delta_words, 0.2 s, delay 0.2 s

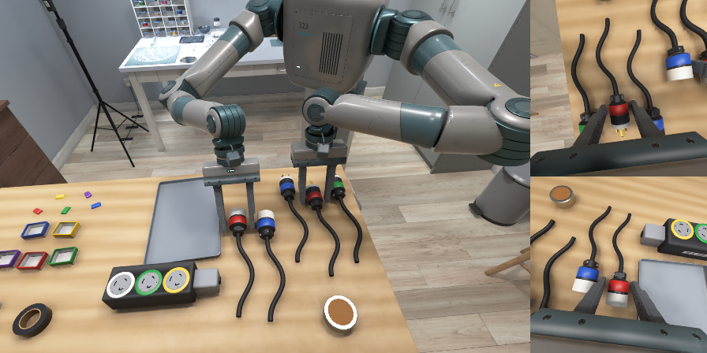R -85 563 397, 4 91 -42, -100 0 -10, 59. L 121 564 480, 2 98 -17, -100 1 -7, 56. Camera 587, -2 70 71, 100 3 0

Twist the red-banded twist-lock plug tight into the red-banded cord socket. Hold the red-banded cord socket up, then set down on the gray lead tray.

R down 1 away 1 tipaway 0 close 40 L down 1 tipaway 0 close 40
